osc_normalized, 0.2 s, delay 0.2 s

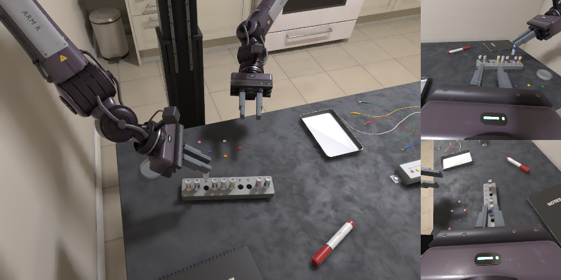R 560 -73 118, 18 75 -64, 97 -24 -1, 12. L 430 84 109, 92 -34 -21, -35 -94 0, 30. Camera 944 -159 642, -64 17 -75, 27 96 -1

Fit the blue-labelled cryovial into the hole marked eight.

[-0.002, 0.004, -0.107, 0.000, 0.000, 0.000, 0.87, 0.000, 0.000, 0.000, 0.000, 0.000, 0.000, 0.45]
